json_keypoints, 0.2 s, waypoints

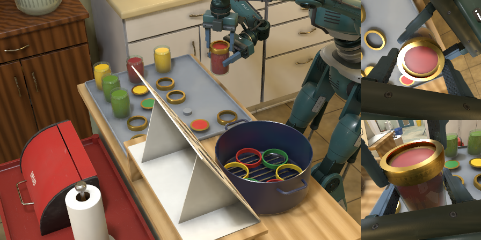R 503 -62 161, 96 22 -19, 23 -97 1, 67. L 498 -63 210, 2 0 -100, -73 68 -2, 71. Base. Camera 1271 1411 1141, -31 -74 -60, -91 41 -5
{"right": {"points": [388.7, -88.8, 183.6, 493.5, -19.9, 160.3, 513.3, -104.1, 161.1]}, "left": {"points": [495.2, -62.5, 330.4, 464.2, -32.1, 209.6, 530.9, -94.0, 211.2]}, "base": [0.0, 0.0, 0.000]}

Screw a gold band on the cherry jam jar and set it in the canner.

{"right": {"points": [403.7, -121.7, 185.2, 484.8, -28.3, 162.5, 523.8, -92.1, 162.9]}, "left": {"points": [495.6, -62.8, 328.1, 501.4, -23.3, 208.5, 493.8, -100.9, 207.9]}, "base": [0.2, 0.0, 0.000]}
